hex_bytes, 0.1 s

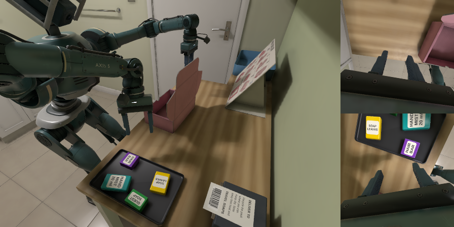R -114 396 426, 6 95 -32, -100 4 -9, 70. L 95 339 874, 0 100 -1, -50 -1 -87, 44. Base. Camera 509, -1 61 79, 100 2 0

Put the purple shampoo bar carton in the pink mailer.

8A286688B7637C89995D17FE7F97FD80080080098F800800800
